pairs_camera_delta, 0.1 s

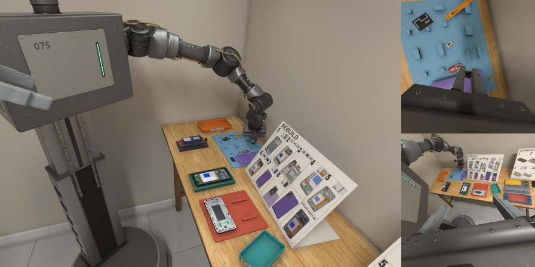R -276 -72 368, 59 22 78, 67 41 -62, 110. L 281 38 1202, 12 56 82, 99 3 -16, 15. Base. Camera 719, 2 -86 -51

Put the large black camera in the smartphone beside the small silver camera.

R: position x=+0 y=+0 z=+0 | L: position x=-20 y=+6 z=-11 rotation rx=-3.4 ry=-8.6 rz=-5.3 grip=-5 | base forward=+0 left=+0 turn_left=+0.0
